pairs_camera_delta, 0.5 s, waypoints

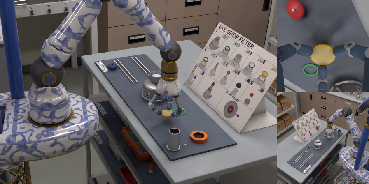R 107 79 1712, -2 87 49, -71 -35 60, 40, tips 0 -28 133, 24 14 133, -24 14 133. Base. Camera 949, 2 -87 -49

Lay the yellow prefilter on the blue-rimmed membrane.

position x=-25 y=-142 z=+77 rotation rx=-0.1 ry=+2.5 rz=+1.3 grip=-15 thumb thumb_x=+0 thumb_y=+6 thumb_z=-3 index index_x=-8 index_y=-4 index_z=-4 middle middle_x=+8 middle_y=-5 middle_z=-5 | base forward=+0 left=+0 turn_left=+0.0
